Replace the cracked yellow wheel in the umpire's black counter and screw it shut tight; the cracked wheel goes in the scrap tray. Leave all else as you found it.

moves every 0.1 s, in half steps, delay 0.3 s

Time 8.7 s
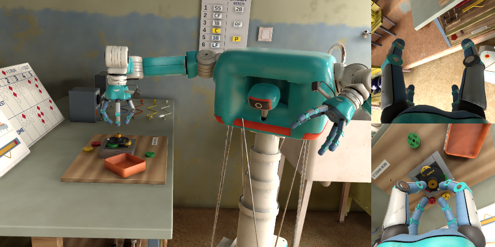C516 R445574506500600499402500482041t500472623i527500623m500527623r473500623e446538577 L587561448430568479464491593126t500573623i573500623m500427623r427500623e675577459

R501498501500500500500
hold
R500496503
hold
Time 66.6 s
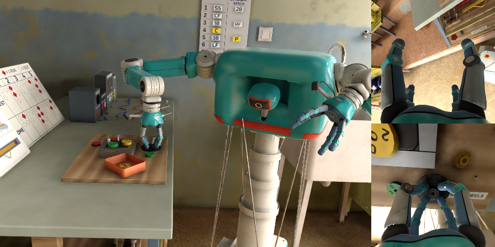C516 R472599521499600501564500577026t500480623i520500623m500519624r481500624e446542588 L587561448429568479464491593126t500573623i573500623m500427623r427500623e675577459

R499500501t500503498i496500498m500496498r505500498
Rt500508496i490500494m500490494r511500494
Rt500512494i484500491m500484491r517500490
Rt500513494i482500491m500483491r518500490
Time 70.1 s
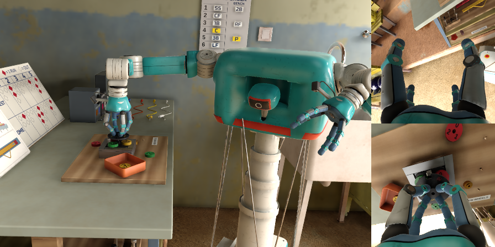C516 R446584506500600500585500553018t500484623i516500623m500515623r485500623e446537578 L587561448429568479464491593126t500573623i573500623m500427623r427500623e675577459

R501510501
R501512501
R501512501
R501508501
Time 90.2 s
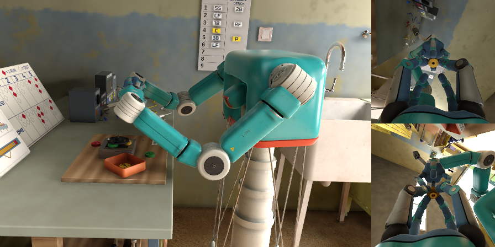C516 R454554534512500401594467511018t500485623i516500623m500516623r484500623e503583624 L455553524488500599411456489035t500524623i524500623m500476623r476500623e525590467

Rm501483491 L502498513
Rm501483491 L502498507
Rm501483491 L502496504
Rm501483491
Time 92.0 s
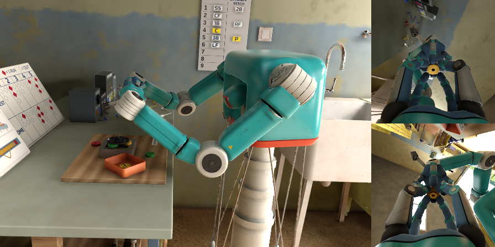C516 R454554534512500401594467511018t500485623i516500623m500516623r484500623e503583624 L455554530488500599411456489025t500519623i519500623m500481623r481500623e524590469

Rm502483491 Lt500493496i489500494m500511494r511500494
Rm502483491 Lt500489493i483500490m500517490r517500490
Rm502483491 Lt500488493i483500490m500517490r517500490
Rm502483491 L501498499m500516491
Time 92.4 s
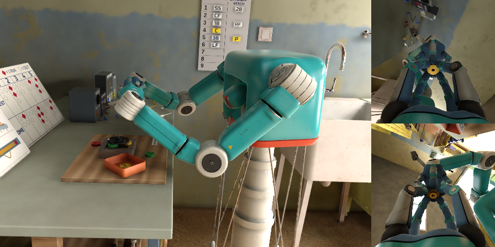C516 R454554534512500401594467511018t500485623i516500623m500516623r484500623e503583624 L455554530488500599411456489020t500517624i516500624m500484624r483500624e524590469

R501496501m502483491
Rm502483491
Rt500508497i487500494m501487494r512500494
Rt500503499i496500498m501496498r504500498
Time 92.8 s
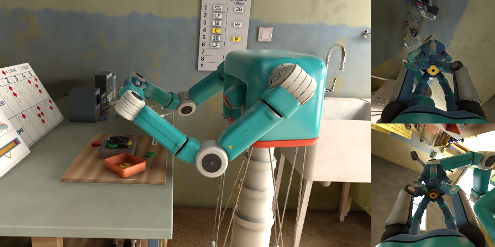C516 R454554534512500401594467511018t500485623i516500623m500516623r484500623e503583624 L455554530488500599411456489018t500516623i515500623m500485623r484500623e524590469

R502496504t500499500i501500500m500501500r499500500
Rt500498500i502500500m500502500r498500500
Rt500497500i503500500m500503500r497500500
Rt500496500i503500500m500504500r496500500
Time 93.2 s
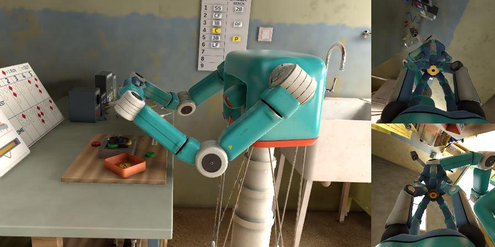C516 R454554534512500401594467511019t500484623i517500623m500517623r484500623e503583624 L454554530488500599411456489018t500516623i515500623m500485623r484500623e524590469

Rt500495500i505500500m500506500r494500500
R500498508t500496500e500498511
R501498520e503498517 L501496501499500499500
R498498534r498500500e505498521 L501496499493498496500
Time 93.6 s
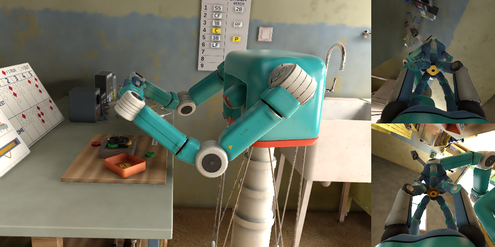C516 R454554534512500401594467511027t500480623i520500623m500520623r480500623e503583624 L454554530488500599411456489018t500516623i516500623m500485623r484500623e524590469

R500498541t500499500 L501496496487494493500
R508500544506506500500 L501496493478490488500
R517500543510512501500 L498496490471488484500e487484479
R525502546517518502500 L495498485470486482500
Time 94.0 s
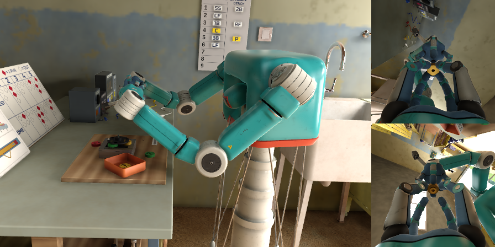C516 R453554539512500401594466511034t500477623i524500623m500524623r476500623e504583629 L454554529487504599410458489018t500516623i516500623m500485623r484500623e523589468

R528504546523522502500 L494500480470486482500
R528504546526524502500 L494502475470486482500
R528502546524526504500 L491502472468486484500
R529502544524526504500 L489502468467486482500
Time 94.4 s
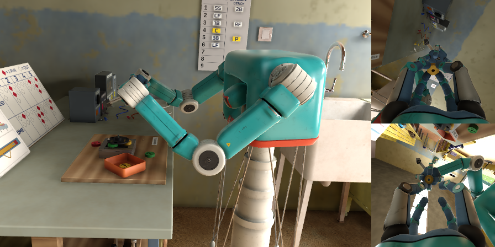C516 R456556549502510401594467498035t500476623i524500623m500524623r476500623e509582642 L453555527479526594406467488018t500516623i516500623m500485623r484500623e520585462

R528502543527524504500 L486504465468486481500
R526502539526524502500 L486508465470486482500
R524502536524526504500 L488510466470488482500
R524502533524524504500 L491512469470488482500
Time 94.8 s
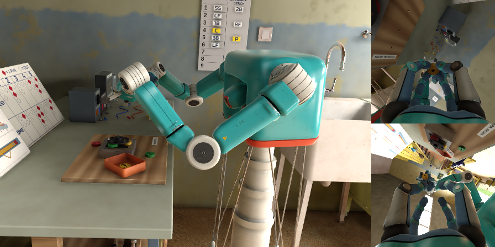C516 R461557559482528406592472474035t500476623i524500623m500524623r476500623e516575657 L451556520475550583404476485018t500516623i516500623m500485623r484500623e515577456

R519502529526524502500 L491516472470486482500e480468495
R516502524526526502500 L489520476467486482500e482466496
R513500518526524502500 L492522482467486482500e481456482
R510498512520520502500 L495522485470486482500e482448475
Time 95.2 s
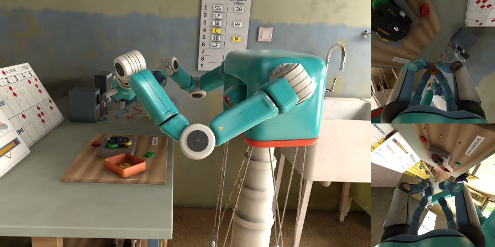C516 R465559567464545418586481452035t500476623i524500623m500524623r476500623e519567666 L448560512475570567403485480018t500516623i516500623m500485623r484500623e510570453

R507498507514514502500 L497526489470486482500e484448479
R504498504508508500500e492484500 L497528494470486482500e480448492
L500528500470488482500e480452506
L501524501470488482500e479448513
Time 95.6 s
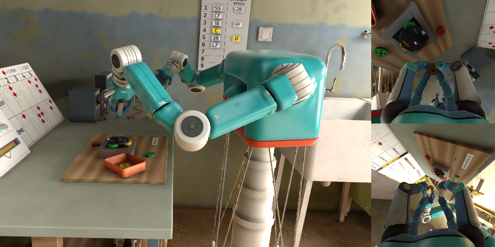C516 R467559571450556434576492436035t500476623i524500623m500524623r476500623e517562667 L446566508480587546404492472018t500516623i516500623m500485623r484500623e506559449

L500522503470486482500e479444519
L500516503467486482500e478440532
L500512503470488482500e481442537
L500506503477490486500e488458533
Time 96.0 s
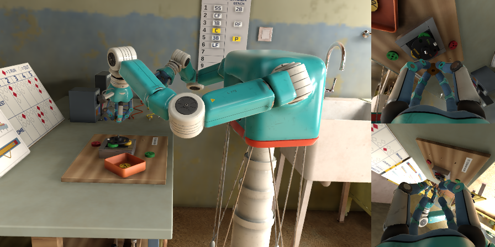C516 R467559572449558436575493434035t500476623i524500623m500524623r476500623e516561667 L446572507489597523407498464018t500516623i516500623m500485623r484500623e502548451

L501502501484492491500
L503500500491496495500e496482513
hold
L503496500499500501500
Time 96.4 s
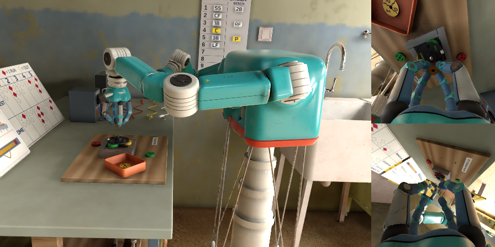C516 R467559572449558436575493434035t500476623i524500623m500524623r476500623e516561667 L445575507499600503410500456018t500516623i516500623m500485623r484500623e499539459

L501496501
hold
hold
hold
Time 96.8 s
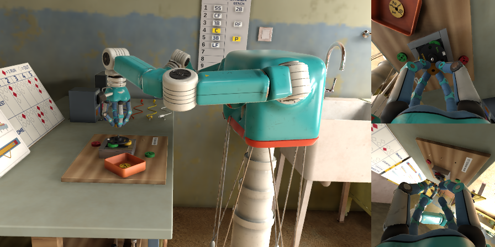C516 R467559572449558436575493434035t500476623i524500623m500524623r476500623e516561667 L446576507500600500411500455018t500516623i516500623m500485623r484500623e498537459

L503506500500492500500
L504516498500482500500
L504524498500472500500
L504528498500466500500
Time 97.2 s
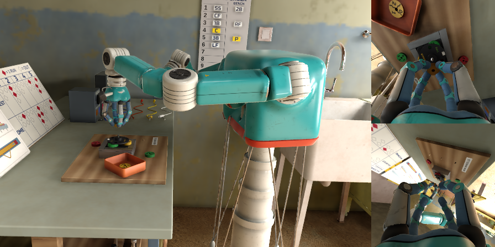C516 R467559572449558436575493434035t500476623i524500623m500524623r476500623e516561667 L445576507500600500411500454018t500516623i516500623m500485623r484500623e499537459

L503524500500470500500
L503514500500478500500
L503510500
L501508501500496500500
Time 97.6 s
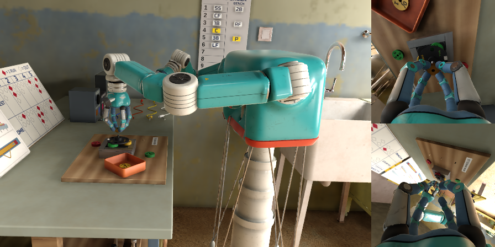C516 R467559572449558436575493434035t500476623i524500623m500524623r476500623e516561667 L446582507500600500423500436018t500516623i516500623m500485623r484500623e499541458

hold
hold
hold
L501500501500512500500
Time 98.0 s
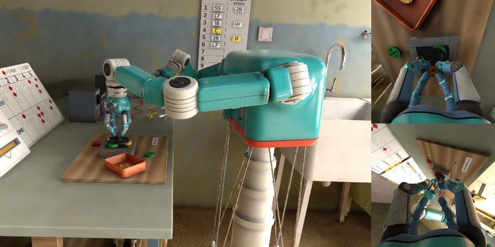C516 R467559572449558436575493434035t500476623i524500623m500524623r476500623e516561667 L446584507500600500428500431018t500516623i516500623m500485623r485500623e499542458

L501500501500526500500
L500500500500546500500
L500500500500568500500
L501500501500588500500
